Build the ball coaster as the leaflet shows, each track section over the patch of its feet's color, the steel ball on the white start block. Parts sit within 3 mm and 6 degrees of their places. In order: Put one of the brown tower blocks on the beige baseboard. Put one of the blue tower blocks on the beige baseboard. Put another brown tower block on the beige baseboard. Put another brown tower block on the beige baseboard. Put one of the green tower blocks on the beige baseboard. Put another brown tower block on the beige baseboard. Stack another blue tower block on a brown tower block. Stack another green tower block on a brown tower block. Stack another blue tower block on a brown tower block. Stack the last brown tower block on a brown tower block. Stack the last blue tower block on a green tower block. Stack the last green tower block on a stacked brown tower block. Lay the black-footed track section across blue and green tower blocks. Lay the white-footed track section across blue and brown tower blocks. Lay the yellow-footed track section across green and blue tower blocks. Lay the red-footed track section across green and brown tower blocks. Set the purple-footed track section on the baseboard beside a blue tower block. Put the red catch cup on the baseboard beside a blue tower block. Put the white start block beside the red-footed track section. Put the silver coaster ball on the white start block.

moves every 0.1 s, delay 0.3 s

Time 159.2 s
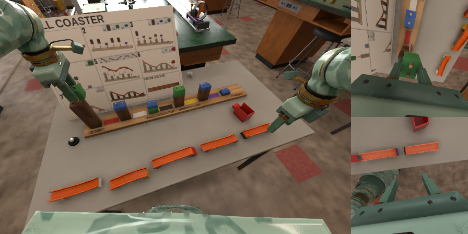C554 R586592309500600500592500540064e635540256 L411581336500600500529499404036e375544275 E501554

L501503500
hold
L500500499
hold
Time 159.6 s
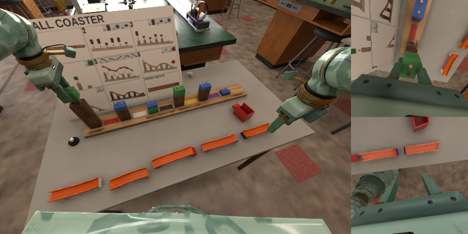C554 R586592309500600500592500540064e635540256 L404586337500600500531500405036e374546273 E501554

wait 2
L501503499500499500500
L501507499
L501507500
L501505500
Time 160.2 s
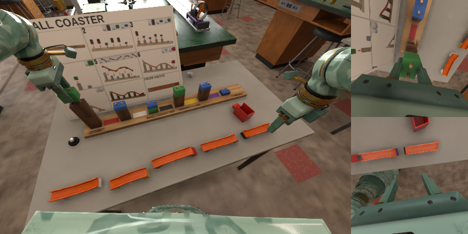C554 R586592309500600500592500540064e635540256 L405586337500600500531500405036e374546273 E501554

L500505499
L500505499
L500505500
L500504500
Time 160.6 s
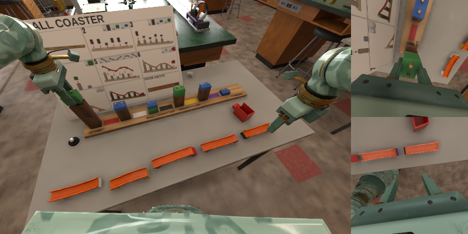C554 R586592309500600500592500540064e635540256 L405590337500600500532500405036e374547273 E501554

hold
hold
L500501499500500500515
hold
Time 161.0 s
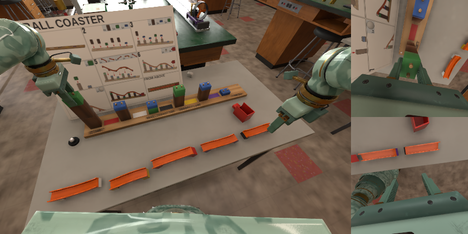C554 R586592309500600500592500540064e635540256 L405592337500600500532500405036e374548273 E501554

hold
L500499500
hold
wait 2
R501502501501497500500 L500491499
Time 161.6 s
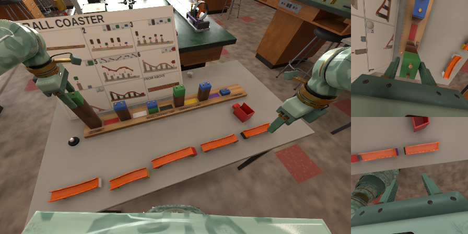C554 R586592309500600500592500540064e635540256 L405592337500600500532500405051e374548273 E501554

R502504504501493501500 L500482499
R504507506501489501500 L501471497500499500500
R505510508502485501500 L503464494499497500500
R505511509503483502500 L506469489499492500500
R505511509503482502500 L508479485500485500500
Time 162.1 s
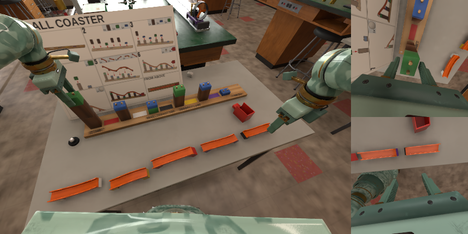C554 R587593310500600501589500545064e635540256 L405588337500600500532500405051e374546273 E501554

R505511509502482502500 L511488481500482500500
R505511510502482502500 L512493478499482500500
R506512509502481503500 L513497477499483500500
R506512509502481503491 L513500477500483499500
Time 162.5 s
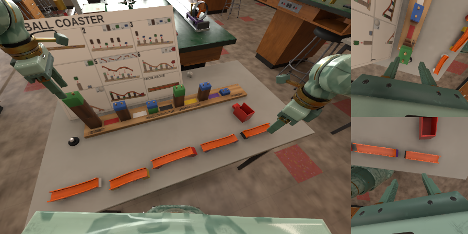C554 R589598314497600503575500566064e635542255 L407575333500600500544500410051e373539272 E501554

R505511509502482503500 L513505477500482499500
R505511509502482503500 L512510478499482499500
R505512509502481503500 L511515482499482499500
R505512508502481503500 L509519486500483500500
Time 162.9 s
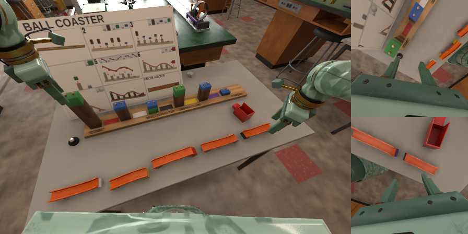C554 R591603319492600504553501585054e634545256 L413573323500600500566501425051e370536267 E501554

R505512508501482503500 L506523490500485500500
R505512508501482503500 L504526492500489499500
R504512508501482503500 L502524495500494499500
R504512507501482503500 L501519498
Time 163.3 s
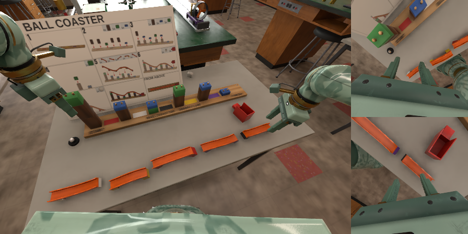C554 R593609323486599504527500596055e634547257 L418580315500600500584501446051e368537264 E501554

R505513506500481503500 L501510499
R504513506500481503500
R503513505500483503500
R503513503500485502500
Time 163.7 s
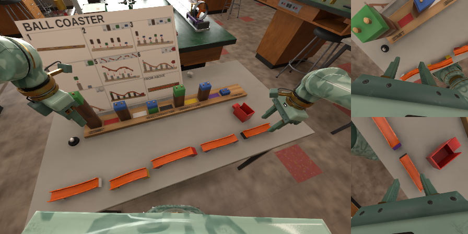C554 R596614327481598500499500600055e632551260 L419590313500600500590500456051e368540262 E501554

R502515502500490501500
R501515502500495500500
R500509501
hold
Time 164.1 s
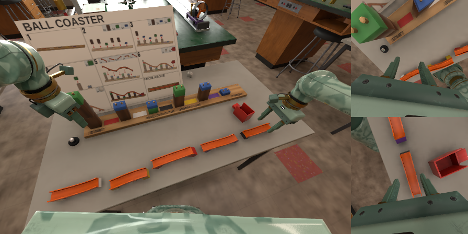C554 R597620329477597494472500596055e629555264 L419591313500600500590500456051e368540262 E501554

hold
hold
R500500500
hold
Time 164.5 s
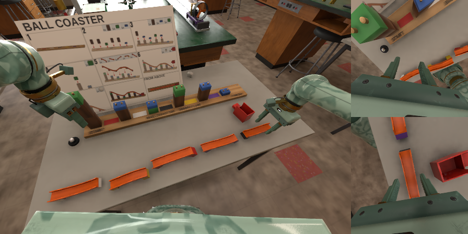C554 R597625329477597492468500595055e627557265 L419591313500600500590500455051e368540262 E501554

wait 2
R499504499
R499510499
R499515500501501501500e498503501
R499517500
R500515500
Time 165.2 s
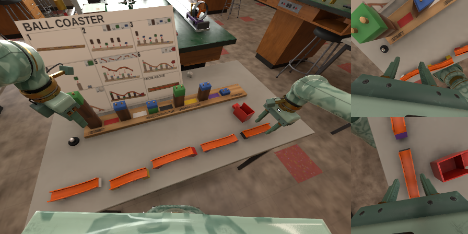C554 R597626329478597493468500595055e627557265 L419591313500600500590500455051e368540262 E501554

R500511499
R500505500
hold
R500500499
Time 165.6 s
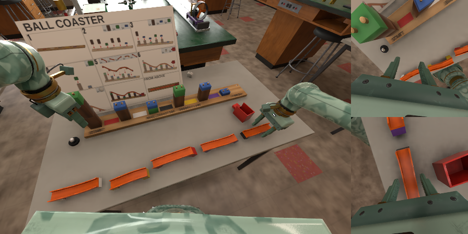C554 R597633330477597493469499595055e626560266 L419591313500600500590500455051e368540262 E501554

R500500499500500500464
hold
hold
hold
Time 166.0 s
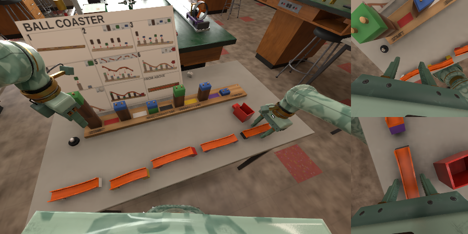C554 R597634330477597494469499595055e626561266 L419591313500600500590500455051e368540262 E501554

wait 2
R500492500
R500483500
R500472500
R500464500
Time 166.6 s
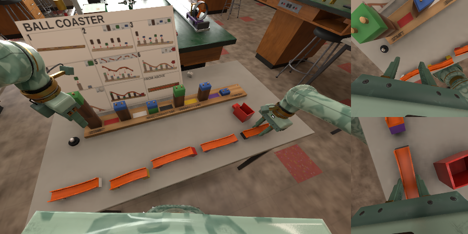C554 R597634330477597493469499595032e626561266 L419591313500600500590500455051e368540262 E501554

R500460500
R500462500
R500470500
R500480499
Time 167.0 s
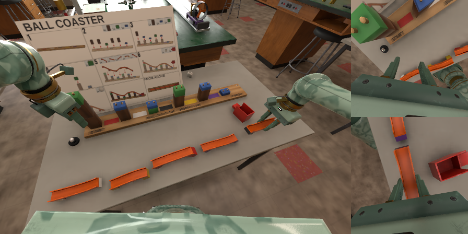C554 R597621330477597494469498595032e628556265 L419591313500600500590500455051e368540262 E501554

R500490500
hold
R500499500
hold
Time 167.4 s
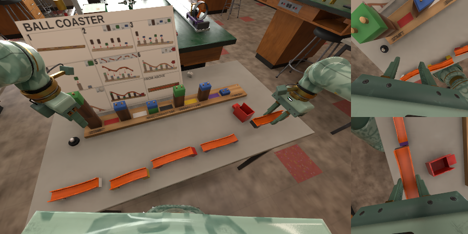C554 R597610330477597494469499595032e630551264 L419591313500600500590500455051e368540262 E501554

hold
B499502506
B496505517
B493509529
B491512540
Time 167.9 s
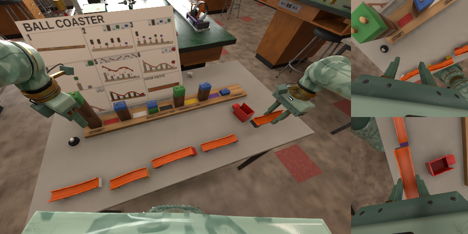C554 R597609330477597493469499595032e630551264 L419591313500600500590500455051e368540262 E501554

B488514550
B486517559
B484519566
B483520571
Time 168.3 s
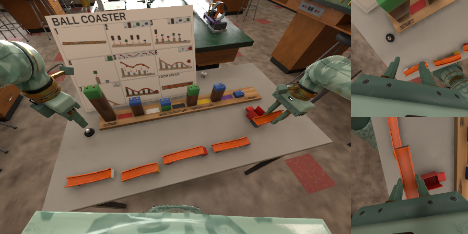C554 R597609330477597493469499595032e632551262 L419591313500600500590500455051e370540265 E501554

L499500499 B482521574
B482521575
B482521574
B483521571
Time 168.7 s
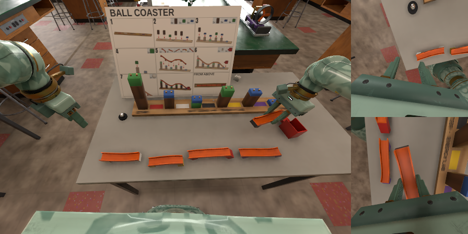C554 R597609330477597493469499595032e632551261 L419591313500600500590500455051e371540266 E501554

R500499499 B484519567
B486517560
B488515551
B490512542
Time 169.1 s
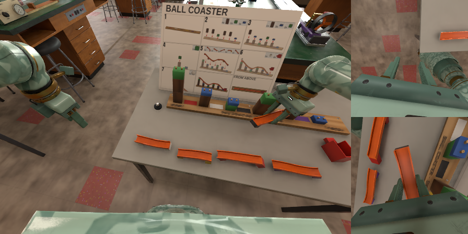C554 R597609330477597493469499595032e632551262 L419591313500600500590500455051e370540266 E501554

B493509531
B496506518
hold
hold
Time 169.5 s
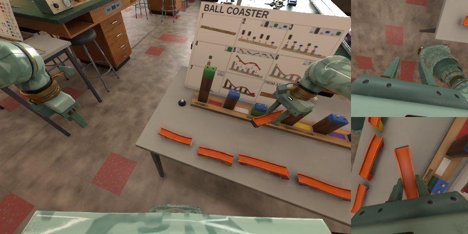C554 R597609330477597493469499595032e631551263 L419591313500600500590500455051e369540264 E501554

hold
hold
hold
hold
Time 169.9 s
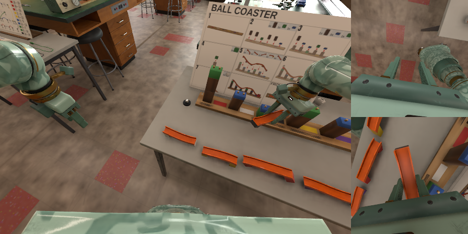C554 R597610330477597493469499595032e629551264 L419591313500600500590500455051e368540262 E501554

hold
E490497
E465491
E433483
E408477
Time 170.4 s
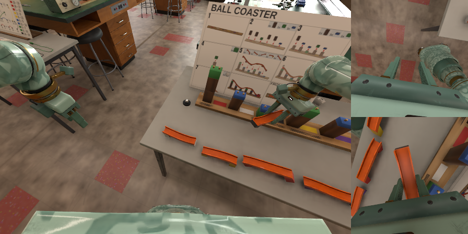C554 R597609330477597493469499595032e630551264 L419591313500600500590500456051e368540261 E501554

E401475
E416478
E446486
hold
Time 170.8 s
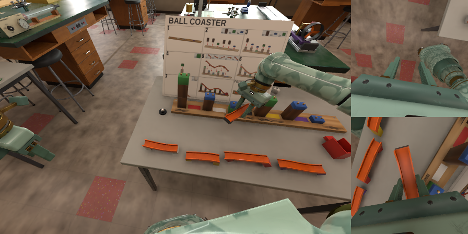C550 R565611352480597487443499582032e615552299 L399593285500600500599500483051e365542221 E485550

hold
hold
hold
hold
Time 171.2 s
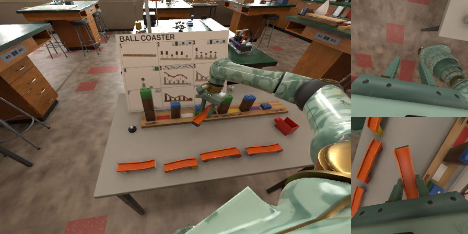C546 R535612363483597482425499566032e596553323 L389594259500600500600500507051e372543188 E471546

hold
R502493502501501500500
R503487505501503499500
R506486510503507496500
R508488515506511494500
R511489519507514492500
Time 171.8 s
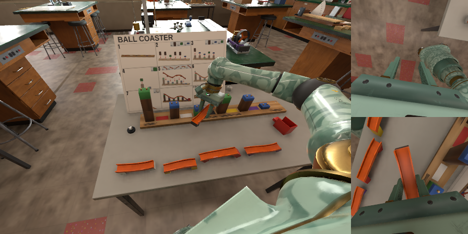C546 R534611364483597483425499566032e596553324 L389594258500600500600500508051e372543187 E471546

R512490520506515492500
R513491520506515491500
R513492521506515491500
R513493521506515490500
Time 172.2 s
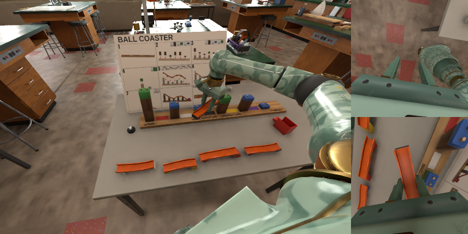C546 R538605370489599492436499577032e596550324 L389594258500600500600500508051e372543187 E471546

R513494520505515490500
R513494520504515490500
R514495520504515490500
R513498519503514490500
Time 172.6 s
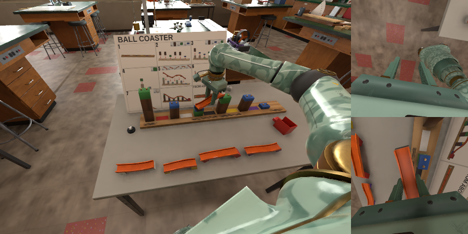C546 R544602379502600501456500590032e592548327 L389594258500600500600500508051e372543187 E471546

R512503516502512491500
R508510511502507494500
R504514505501503497500
R502510501
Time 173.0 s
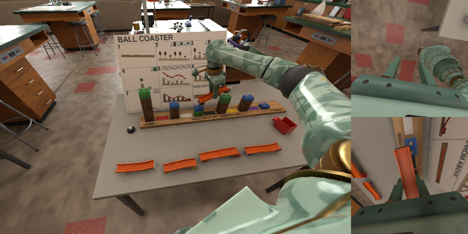C546 R549601388518598504478500598032e585547330 L389594258500600500600500508051e372543187 E471546

hold
hold
hold
hold
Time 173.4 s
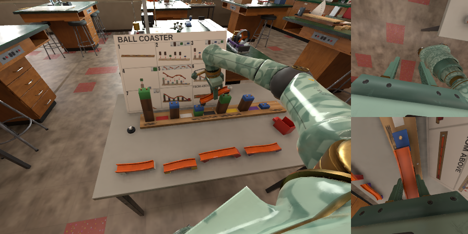C546 R552606392524597503485501599032e581549332 L389594258500600500600500508051e372543187 E471546

R499504500501500501500
R498508501501500502500
R499508500
R500506499
R500505500
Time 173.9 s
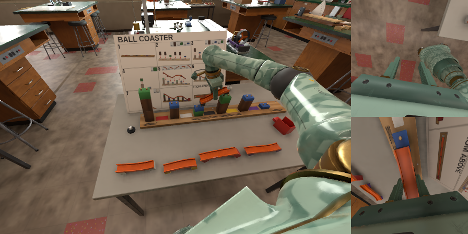C546 R551607392523597504485500599032e581549332 L389594258500600500600500508051e372543187 E471546

R500505500500500501500
R500505499
R500504499
R500502500
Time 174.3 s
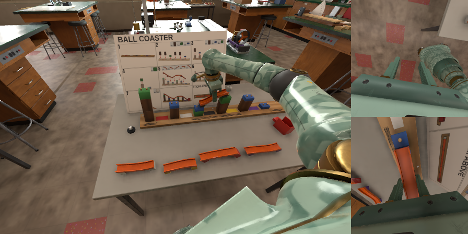C546 R551610392522597504485499599032e581551331 L389594258500600500600500508051e372543187 E471546

hold
hold
R500500500500500500500
hold
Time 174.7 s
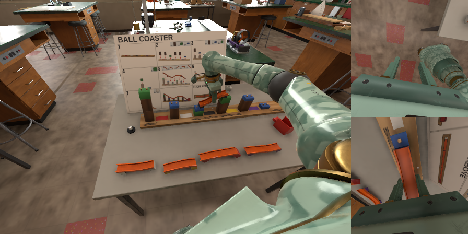C546 R551611392522598504485499599032e581551332 L389594258500600500600500508051e372543188 E471546

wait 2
R500500500500500500515
hold
R500500499
hold
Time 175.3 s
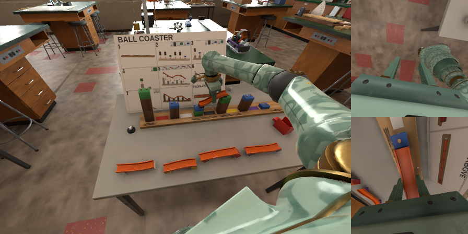C546 R551611392522597504485499599037e581551331 L389594258500600500600500508051e372543188 E471546

hold
hold
R500491500
R499481498
R492470492
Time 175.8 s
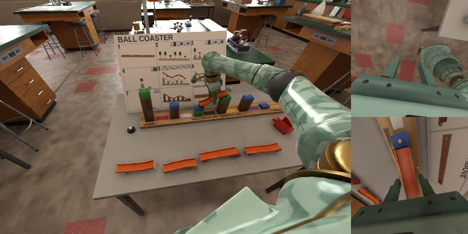C546 R551611392522597504485499599047e581552331 L389594258500600500600500508051e372543187 E471546

R483466485
R472474475500500501500
R464487467
R461498465
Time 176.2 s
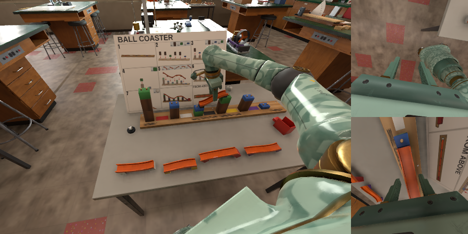C546 R549604390522598504485499599047e582548331 L389594258500600500600500508051e372543187 E471546

R460504464
R460509463499500501500
R460511463499500501508
R460512464
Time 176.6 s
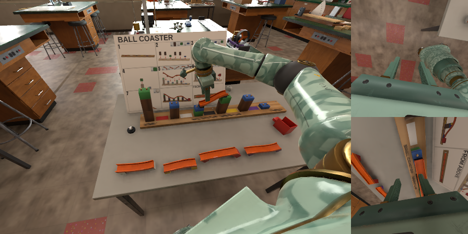C546 R535597378521598505485499599047e581545332 L389594258500600500600500508051e372543188 E471546

R460512465500500501500
R460512464
R461512464499500501500
R461512464
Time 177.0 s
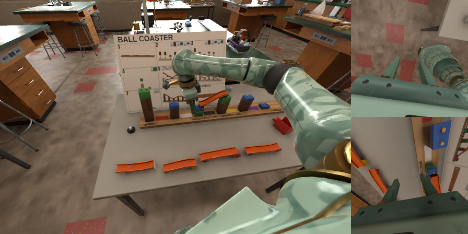C546 R517602362521598504485499599055e574546334 L389594258500600500600500508051e372543188 E471546

R461512464500500502500
R461512464
R461512464
R461512465
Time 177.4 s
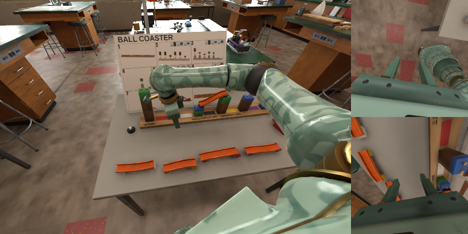C546 R500607346520598503485500599055e560548336 L389594258500600500600500508051e372543188 E471546

R461512465
R461512464500500502500e460512489
R461512465e462514486
R464516468
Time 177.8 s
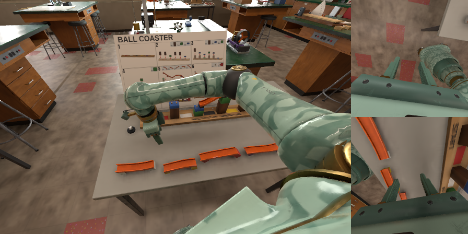C546 R482613330519598503485499599055e543551335 L389594258500600500600500508051e372543188 E471546

R470520472
R481520482
R492518492
R498511498
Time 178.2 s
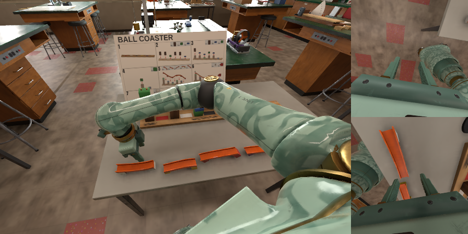C546 R465619315518598503485500599055e525556329 L389594258500600500600500508051e372543188 E471546

hold
hold
R501500500500500501500
hold
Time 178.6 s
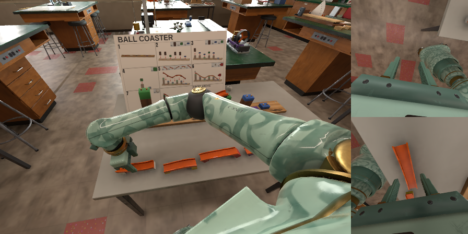C546 R460627309518598503485500599055e519561325 L389594258500600500600500508051e372543187 E471546

hold
hold
R500506499
R501513499499500501500
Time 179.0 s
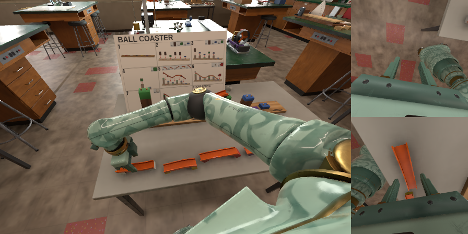C546 R460627310517599503485500599055e520562325 L389594258500600500600500508051e372543187 E471546

R501518498
R501521499499500501500
R501519499
R501513499
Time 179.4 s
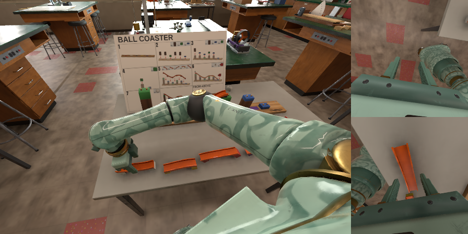C546 R460630309516599502485500599055e520564324 L389594258500600500600500508051e372543188 E471546

R500506500
hold
hold
R500499500500499500464
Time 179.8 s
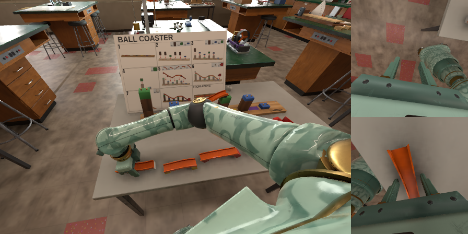C546 R460638309515599501485501599055e521569322 L389594258500600500600500508051e372543187 E471546

hold
hold
R501500499
hold
